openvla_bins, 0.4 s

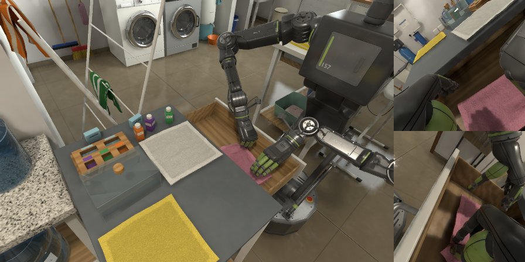R 225 68 992, -6 71 70, 47 64 -61, 0, tips 14 34 124, 17 49 125, 6 45 62, -10 43 56, -22 42 51. L 266 138 871, -25 74 63, 83 -17 54, 96, tips 15 11 124, 21 -104 125, 4 -104 126, -12 -105 122, -28 -100 105. Base. Camera 1495, 6 -72 -70

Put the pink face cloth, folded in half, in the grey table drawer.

119 126 123 128 127 127 0 128 128 128 128 128 128 128 128 128 128 128 128 128 128 128 128 128 128 128 128 128 255 128 128 128 128 128 128 128 128 128 128 128 128 128 128 128 128 128 128
